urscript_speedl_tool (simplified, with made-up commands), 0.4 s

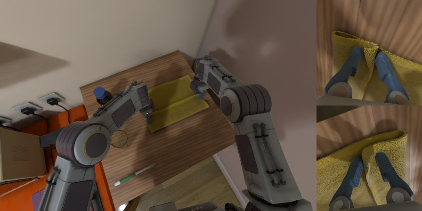R 204 617 308, 12 96 -27, 39 -29 -87, 20. L -53 618 192, 12 96 -27, -39 29 87, 21. Base. Camera 786, 0 93 37, 100 0 0

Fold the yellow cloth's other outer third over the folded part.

right: speedl(in_tool([0.000, -0.005, -0.003, 0.02, -0.01, 0.00]), a=5)
right: rq_move(143)
left: speedl(in_tool([-0.001, 0.004, -0.003, -0.02, 0.00, 0.00]), a=5)
left: rq_move(143)
set_base([0.000, 0.000, 0.000])
